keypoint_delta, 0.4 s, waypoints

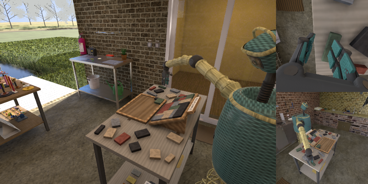R 320 699 1696, -1 100 0, -75 -1 -66, 45. Base. Camera 756, -1 43 90, 100 1 0

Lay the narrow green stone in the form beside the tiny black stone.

R457499483498499502502499498 B506500485
